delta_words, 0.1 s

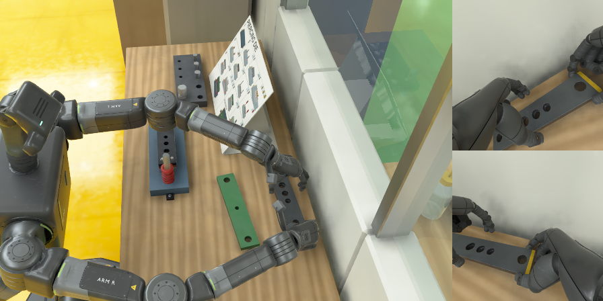R 221 1147 747, -14 75 64, 98 1 20, 30, tips 17 18 124, 18 82 126, 6 44 69, -10 40 62, -21 40 56. L 201 1121 866, 0 100 0, -98 0 -20, 78, tips 15 0 124, 24 -93 125, 7 -94 126, -10 -40 66, -22 -39 60. Base. Camera 1163, 1 74 67, 100 -1 0

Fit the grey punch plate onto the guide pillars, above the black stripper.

R left 1 up 1 away 1 tipaway 0 close 15t503545483i503456485m500500497r500500497l500500498 L away 1 close 1i500500500m500500500r500500500l500500500 B500500500
